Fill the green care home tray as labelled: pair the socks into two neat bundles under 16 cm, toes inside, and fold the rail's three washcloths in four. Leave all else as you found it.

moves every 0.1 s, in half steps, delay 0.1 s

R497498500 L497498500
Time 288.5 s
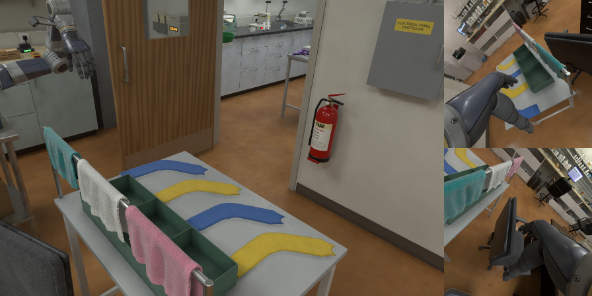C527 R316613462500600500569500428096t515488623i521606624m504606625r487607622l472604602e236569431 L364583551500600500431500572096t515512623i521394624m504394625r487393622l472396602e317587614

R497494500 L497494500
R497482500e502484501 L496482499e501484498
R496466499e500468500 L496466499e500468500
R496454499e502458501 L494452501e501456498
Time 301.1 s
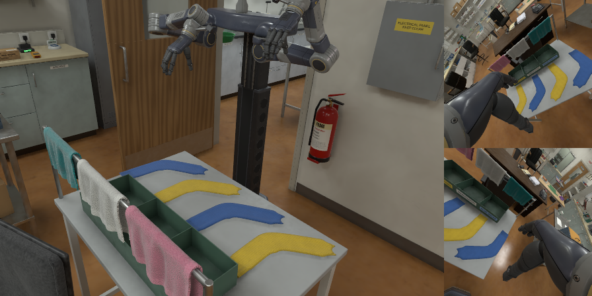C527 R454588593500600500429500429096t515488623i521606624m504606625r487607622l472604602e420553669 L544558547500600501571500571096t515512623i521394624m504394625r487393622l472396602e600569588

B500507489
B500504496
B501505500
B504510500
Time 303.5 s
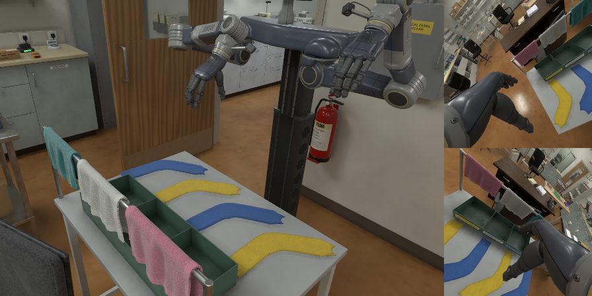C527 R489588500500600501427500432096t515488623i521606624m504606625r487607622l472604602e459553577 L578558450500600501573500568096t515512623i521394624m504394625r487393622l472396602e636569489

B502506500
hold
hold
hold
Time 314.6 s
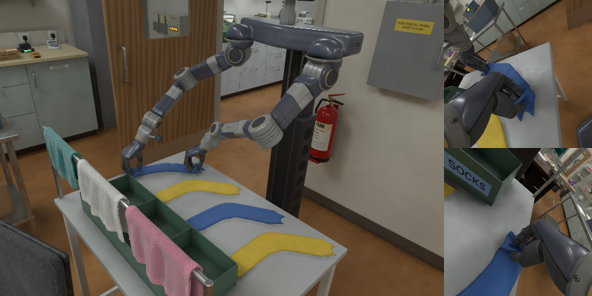C527 R405694561501600500423500436014t515530625i521559626m504559625r488554622l472558609e455612644 L471694574499600499596500471012t515467625i521438626m504441626r488444622l472442609e537614505

Rt499508499i500494500m500495500r500495499l501494500 Lt500494500i500506500m500506500r500506500l500506500
Rt499502499i500493499m500495500l501495500 Lt500494500i500506500m500507500r500505500l500506500
Ri500493498m500495499 Lt500494500i500507500m500507499
Ri500493498m500494499r500499500 Lt500493500i500508499m500502499
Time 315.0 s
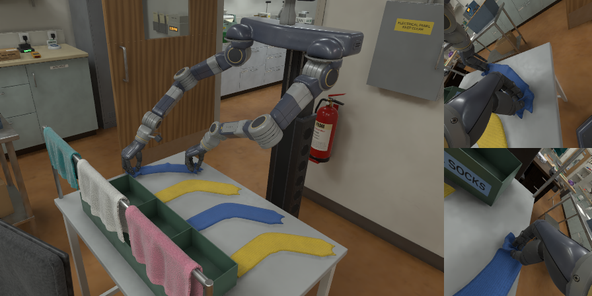C527 R405694561500600500423500436005t516533625i521553626m504553626r487548621l472550610e455612644 L471694574499600499596501471001t515461625i521443626m504446627r487451622l472449610e537614505

Rt500504499i500496499m500497500 Lt501492499i500509498
Rt500512497i499496498m500499499 Lt501491497m500505498
Rt501521494i499492497m500497498 Lt502481493i499513495m501510497
Rt502526491i499489495m500495497 Lt503473490i498517494m501512496
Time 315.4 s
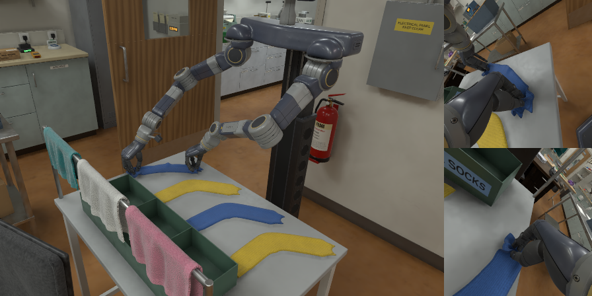C527 R405694561500600500423500436003t515532625i521550625m504550625r487547621l473549610e455612644 L471694574499600499596500471000t514460626i521446627m504447626r488453622l472451609e537614504

Ri499488495 Lt503472489i498517493
Rt502524491i498487495
hold
Rt502524491 Lt505472489
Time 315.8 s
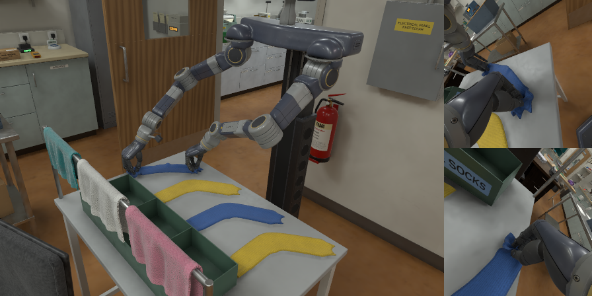C527 R405694561501600500423500436000t516535625i521551626m503550625r487547621l473549610e455612644 L471694574499600499596500471000t513459626i517446626m504449627r488453622l472451609e537614504

Rt502525491m501494498
Ri500487495
R500498503m501494497 L503502500
R500496503t502526490i500486494 L502498501m501511495
R502488504 L498492503
R505480506 L492482507
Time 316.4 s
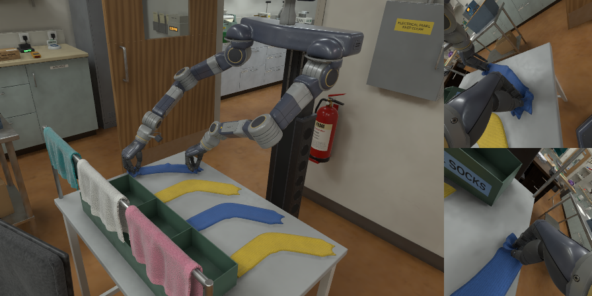C527 R405694561501600500423500436000t515535625i519551626m503549625r487547621l473549610e455612645 L471693574500600499596500471000t513459626i517446626m503449627r488453622l472451609e536614505

R510470507 L490472507
R511462508 L488464506
R512456507 L486456505
R512452507 L488452503e482468497
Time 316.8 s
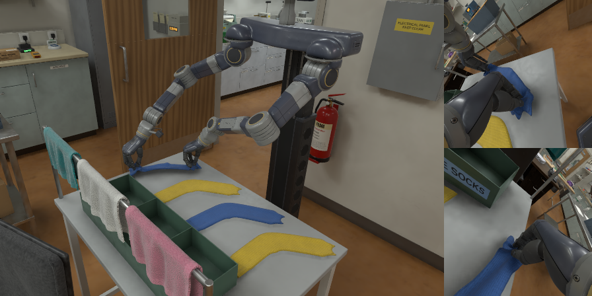C527 R406687563500600500423500436000t515536625i519551626m503549625r487547621l473549610e455608649 L468687575500600499596500471000t513459626i517446626m503449627r488453622l472451609e534610505

R511450506e500484517 L490450503e484466495
R508448503 L496448499e490470490
R515448494 L506448492e499474482
R520446483 L518448483e506472472
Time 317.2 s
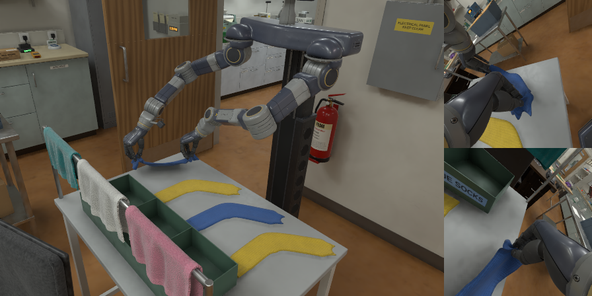C527 R408676564500600500423500436000t515536625i519551626m503549625r487547621l473549610e454604653 L466676576500600499596500471000t513459626i517446626m503449627r488453622l472451609e532603502

R529448472 L529448472
R538448463 L538450463
R544454455 L544454455
R548460453 L548460453e540474450
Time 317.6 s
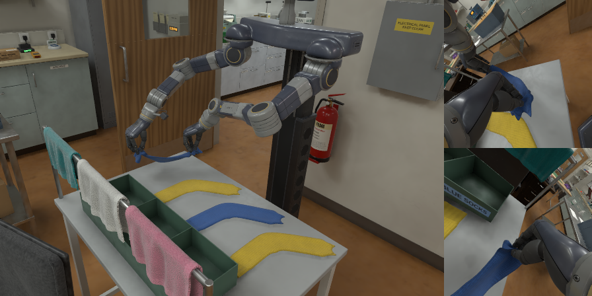C527 R414665557500600500423500436000t515536625i519551626m503549625r487547621l473549610e451601650 L472665569500600500596500471000t513459626i517446626m503449627r488453622l472451609e538598492

R548470453 L548472453e542474454
R544482455 L545484456e544480458
R544492458 L543492460
R543496460 L543498460
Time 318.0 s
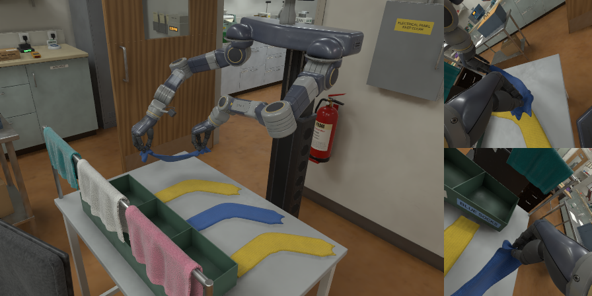C527 R423660548500600500423500436000t515536625i519551626m503549625r487547621l473549610e449601644 L481660560499600500596500471000t513459626i517446626m503449627r488453622l472451609e545595485

R543498460 L543498460
R544498458e497516458 L543500460
R546498459e498516456 L544500461
R546500459 L544500461
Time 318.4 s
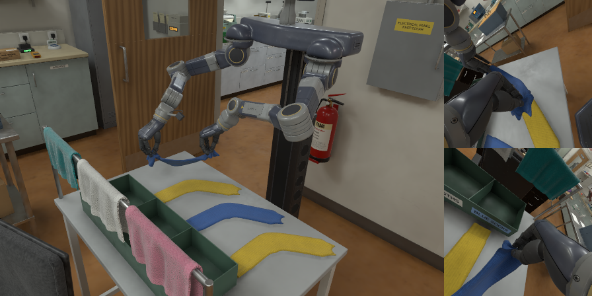C527 R431659539500600500423500436000t515536625i519551626m503549625r487547621l473549610e448603636 L490660551500600499596500471000t513459626i517446626m503449627r488453622l472451609e557594478

R546500459 L547500460
R547500460 L547500460e560478477
R549500462 L547500460e558470479
R550500460 L549500462
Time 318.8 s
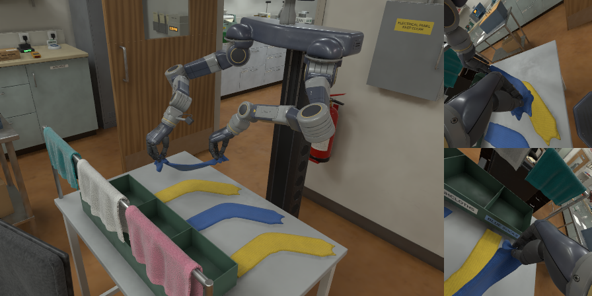C527 R441660530500600500423500436000t515536625i519551626m503549625r487547621l473549610e447605626 L499660542500600500596500471000t513459626i517446626m503449627r488453622l472451609e570591473

R550502460 L550502463
R550502460 L550502460
R551502458e512510441 L551502458
R552502457e513508442 L553504460501500498500
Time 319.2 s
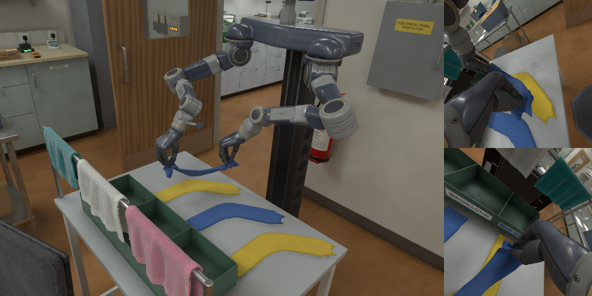C527 R452660521500600500423500436000t515536625i519551626m503549625r487547621l473549610e448606614 L510660533499600499596500471000t513459626i517446626m503449627r488453622l472451609e585585470

R554502458e507486438 L553504462
R553504460e506480435 L553504462
R552504461e511482436 L552504461
R552504461e512476437 L552504461
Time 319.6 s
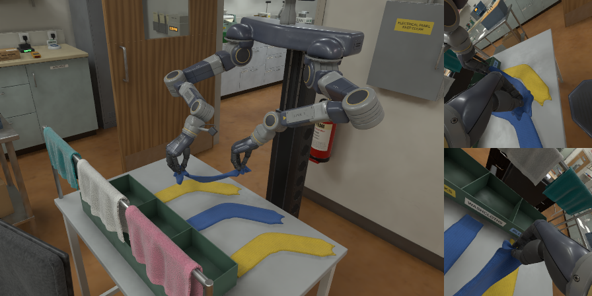C527 R465661511500600500423500436000t515536625i519551626m503549625r487547621l473549610e451604597 L523661523500600500596500471000t513459626i517446626m503449627r488453622l472451609e603574471

R548502463e517480440 L549506464
R545504466 L544506468
R539504472 L538504473
R531504478 L531504478
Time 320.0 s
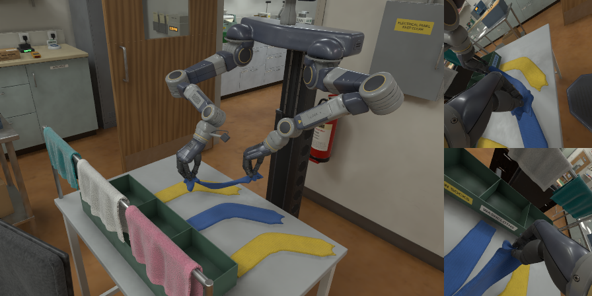C527 R474662503500600500423500436000t515536625i519551626m503549625r487547621l473549610e454601588 L532662516500600500596500471000t513459626i517446626m503449627r488453622l472451609e610566473

R524502485 L524504485
R518500489 L518502489
R512500494 L512500494
R507500498 L507500498
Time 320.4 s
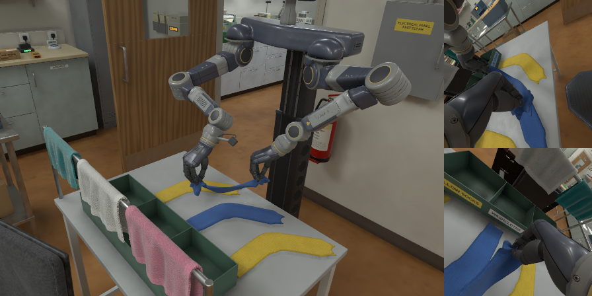C527 R480663499500600500423500436000t515536625i519551626m503549625r487547621l473549610e457602582 L538663512500600500596500471000t513459626i517446626m503449627r488453622l472451609e613560475

hold
hold
hold
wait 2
R499498504 L498500506
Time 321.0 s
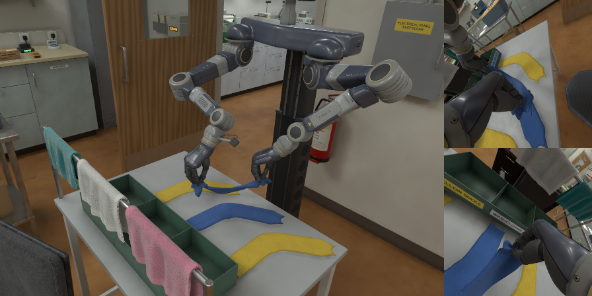C527 R480663498500600500423500436000t515536625i519551626m503549625r487547621l473549610e458602581 L538663511500600500596500471000t513459626i517446626m503449627r488453622l472451609e613560475

R498500506
hold
hold
R500498503
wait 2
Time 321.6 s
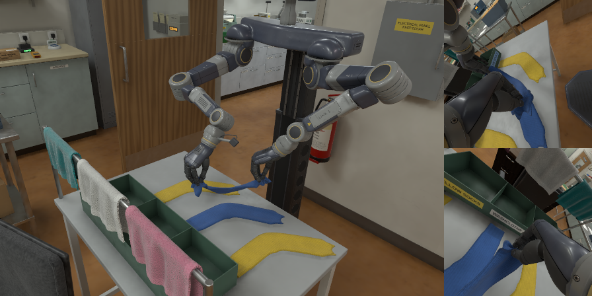C527 R480663498500600500423500436000t515536625i519551626m503549625r487547621l473549610e458602582 L538663512500600500596500471000t513459626i517446626m503449627r488453622l472451609e613560475

R499500504 L499500504
R500502507e497494500 L500502507
R499506512e494490501 L499508512
R498512516e492490504 L498514516
R496520519e493498510 L496518519
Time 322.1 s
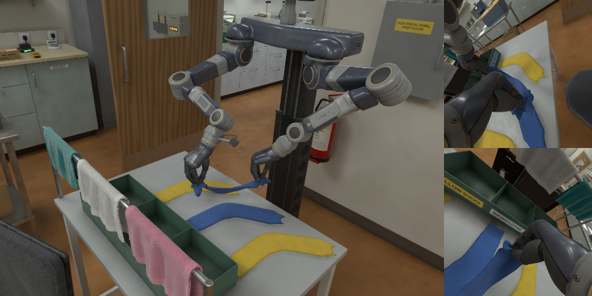C527 R480664499500600500423500436000t515536625i519551626m503549625r487547621l473549610e457601582 L538664513500600500596500471000t513459626i517446626m503449627r488453622l472451609e614563475

R496522519 L496522519
R498524516 L498524516
R499526512 L499524512
R499524504 L500524503
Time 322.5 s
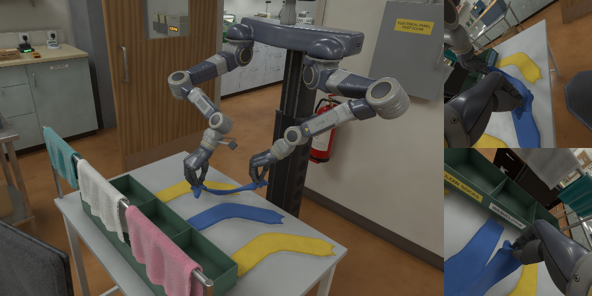C527 R479669503500600500423500436000t515536625i519551626m503549625r487547621l473549610e456601584 L537669516500600500596500471000t513459626i517446626m503449627r488453622l472451609e616573475

R501522496e508498486 L502522494
R504520485e511488476 L504520485
R506518475e517492470 L507520478
R507518470e522500471 L508518473
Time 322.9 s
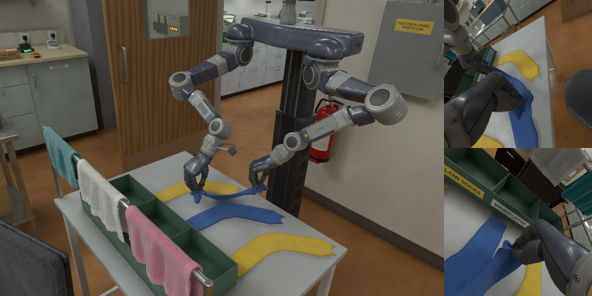C527 R480675501500600500423500436000t515536625i519551626m503549625r487547621l473549610e459601580 L537675514500600500596500471000t513459626i517446626m503449627r488453622l472451609e615576474

R509518472 L507518470
R508518473 L506520472
R505520476 L506520475
R506518482 L504518481
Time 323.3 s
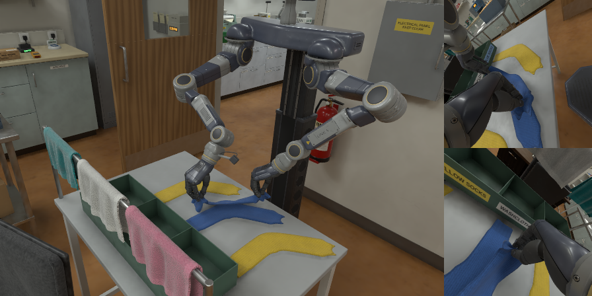C527 R481679494500600500423500436000t515536625i519551626m503549625r487547621l473549610e464602575 L539680507500600500596500471000t513459626i517446626m503449627r488453622l472451609e613574473

R505516486 L505516486
R504514488 L504514491e504512501
R503512490 L503514490e506514502
R503512490 L504512488e505512504
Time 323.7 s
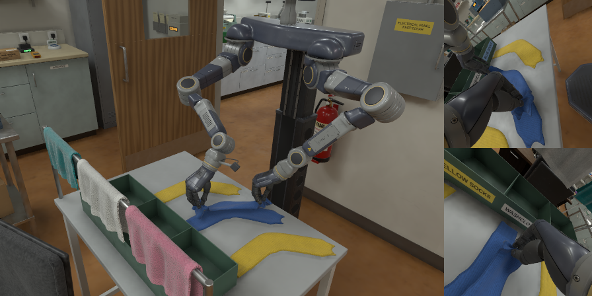C527 R482683490500600500423501436000t515536625i519551626m503549625r487547621l473549610e467604572 L540683504500600500596500471000t513459626i517446626m503449627r488453622l472451609e613576474

R503512490e512502494 L504514485497500500500e511516506
R503514490e517508490 L504514488e522528511
R502516487 L503516490e537544520
R505518486 L504518488e541550526
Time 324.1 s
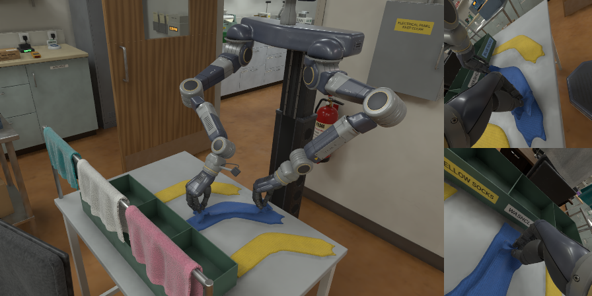C527 R483686488500600500423500436000t515536625i519551626m503549625r487547621l473549610e470605570 L541686500500600499596499471000t513459626i517446626m503449627r488453622l472451609e616579475

R504516488 L503516490e530544523
R503512490 L502512491e521528516
R502508494 L501508496500500500500e513522512
R500504500 L501506498e510518510
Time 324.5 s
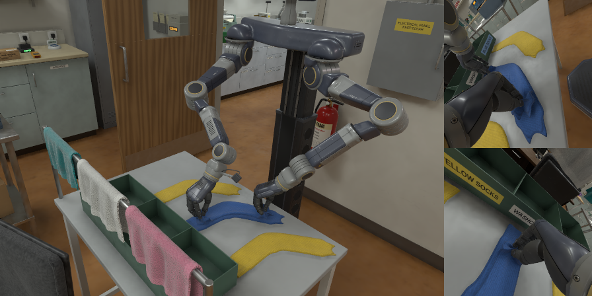C527 R484690484500600500423500436000t515536625i519551626m503549625r487547621l473549610e474607568 L541690497500600499596500471000t513459626i517446626m503449627r488453622l472451609e623587479

Le508510506
hold
R500498503
hold
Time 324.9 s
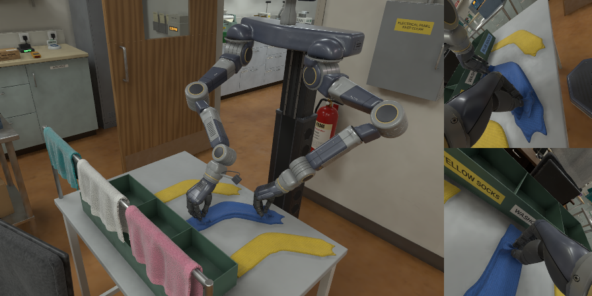C527 R484690484500600500423500436000t515536625i519551626m503549625r487547621l473549610e475607567 L542691497500600500596500471000t513459626i517446626m503449627r488453622l472451609e624590481

R500500503t502524491i500486494r500501500 Lt505473490m501509495
R500504503t501513495i501496498m501503499r499509502l498508501 L500502503t503487495i503508497m501500497r499491501l499493501
R500508503t501494499i503514501m501513500r499521502l497518501 L500506503t503510499i504489500m500485499r499477501l498480502e507520510
R499504502t500481500i503524500m500524501r499524501l500526500 L503504502t502522499i503477499m501477499r499471500l500473500e514522515
R497500500t500477500i501523499m500520500r501522499l501519499 L506500502t501528499i502476499r501479499e516516515
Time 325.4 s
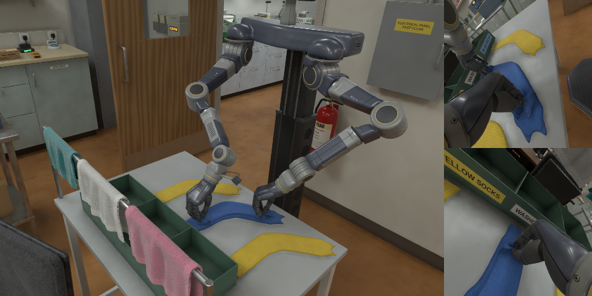C527 R483692484500600500423500436003t515537624i520555626m504554625r487557623l471557610e475607567 L542692497500600500596500471000t514459625i519445626m504445626r487443623l471443611e625591482

R496498499t500485500m500515500r501511498l501510499 L507500500t500519499m501486499e513512512
R496498499t500495500r501505499l501506499 L507500500t500508499i500495499m500493499r501496499l501494499e508508509
R494498498i500501500 L507498500t500501500i500499500e506500505
R496498499r500501500 L507498500
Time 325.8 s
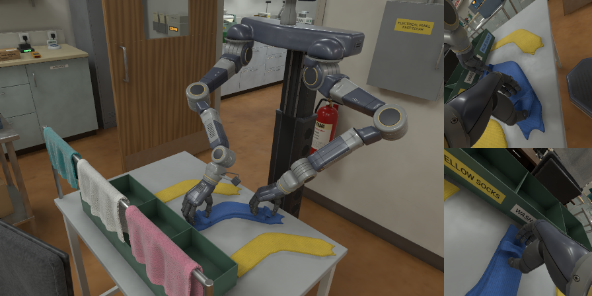C527 R483692483500600500423500436046t515516624i521578625m504576625r487577622l472577610e475608567 L543692496500600500596500471048t515485624i521421625m504423625r488422622l472422610e628593484

R496498499 L507498500
R496498499 L507498500
R496498499 L506498502
R497498500 L506498502
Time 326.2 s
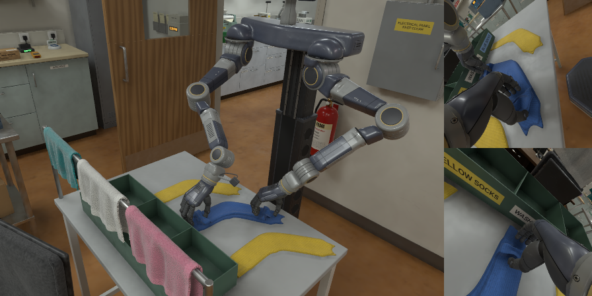C527 R482692482500600500423500436046t515516625i521578625m504577625r487578622l472579609e476607567 L545692496500600500596500471049t515485624i521421625m504421625r488421621l472420609e630593486

R497498500 L507500500
R496498499 L507500500
R496498499 L507498500
R496498499 L507498500
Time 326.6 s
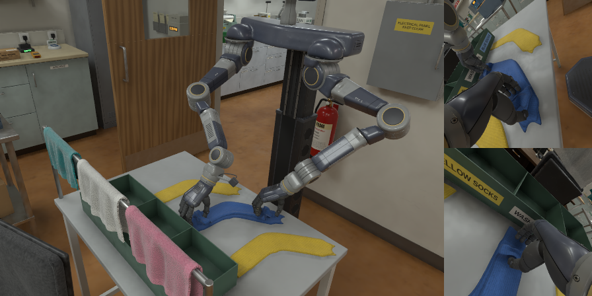C527 R481692482500600500423500436046t515516625i521578625m504577625r487578622l472579609e476607566 L546692496500600500596500471048t515485624i521421625m504421625r488421621l472420609e632594487

R496498499 L507498500
R498498499 L506498499
R500498500
L502500501
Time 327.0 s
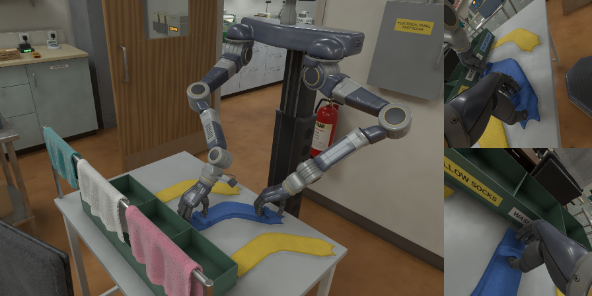C527 R480692481500600500423500436047t515516625i521578625m504577625r487578622l472579609e477607566 L548692495500600500596500471048t515485624i521421625m504421625r488421621l472420609e633594488

hold
hold
R499500504 L503502502
R500502503 L506506502
